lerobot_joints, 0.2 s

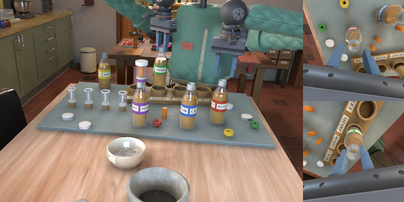R joints 130 35 -108 120 -59 80 -79, 587 -42 1170, 0 0 -100, -41 -91 0, 29. L joints 108 52 -91 110 -75 98 -121, 710 244 1142, 0 0 -100, 0 -100 0, 45. Torso joints 611. Base. Camera 1735 361 1449, -86 -33 -40, -37 93 4
{"right_j1.pos": 129.6, "right_j2.pos": 34.7, "right_j3.pos": -107.8, "right_j4.pos": 119.9, "right_j5.pos": -59.5, "right_j6.pos": 80.0, "right_j7.pos": -78.5, "right_grip.pos": 26, "left_j1.pos": 108.4, "left_j2.pos": 52.1, "left_j3.pos": -91.2, "left_j4.pos": 110.0, "left_j5.pos": -75.1, "left_j6.pos": 98.2, "left_j7.pos": -121.0, "left_grip.pos": 41, "t1.pos": 610.8, "forward.pos": 0.0, "left.pos": 0.0, "turn_left.pos": 0.0}

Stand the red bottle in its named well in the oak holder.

{"right_j1.pos": 129.7, "right_j2.pos": 34.9, "right_j3.pos": -107.8, "right_j4.pos": 120.0, "right_j5.pos": -59.5, "right_j6.pos": 80.1, "right_j7.pos": -78.6, "right_grip.pos": 17, "left_j1.pos": 108.4, "left_j2.pos": 52.0, "left_j3.pos": -91.2, "left_j4.pos": 110.1, "left_j5.pos": -75.0, "left_j6.pos": 98.2, "left_j7.pos": -120.9, "left_grip.pos": 41, "t1.pos": 610.9, "forward.pos": 0.0, "left.pos": 0.0, "turn_left.pos": 0.0}
